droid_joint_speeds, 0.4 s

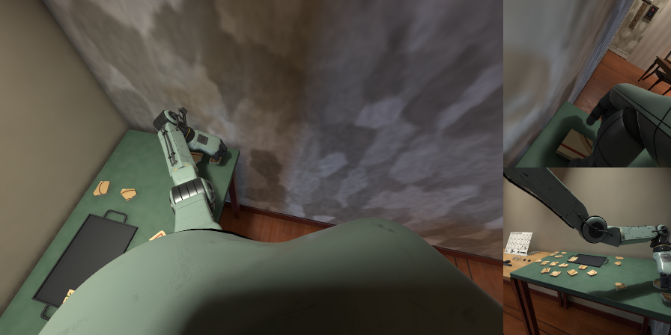R joints 13 40 50 -36 -104 125, 636 -271 50, 11 -13 -98, -76 -64 0, 42, tips 19 14 148, 19 98 150, 8 53 89, -13 48 80. Torso joints 744. Base. Camera 84 -43 850, 41 -33 -85, -62 -78 0

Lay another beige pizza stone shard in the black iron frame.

[0.00, 0.04, -0.28, 0.03, 0.20, 0.15, 0.80, 0.000, 0.035, 0.000, 0.000, -0.037, 0.000, 0.000, 0.000, 0.000, 0.000, 0.000, 0.000, 0.000, 0.000, 0.000, 0.000]
